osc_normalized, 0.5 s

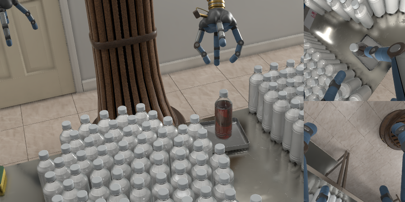R 457 -583 328, 0 0 -100, 0 100 0, 195, tips 0 -110 179, 109 0 179, 0 109 179, -109 0 179. L 966 122 291, 63 -21 -75, -31 -95 0, 66, tips 0 43 179, 146 0 157, 0 -43 179, -145 0 158. Camera 2394 -497 1144, -81 20 -55, 29 95 -8

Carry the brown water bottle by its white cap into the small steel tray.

done
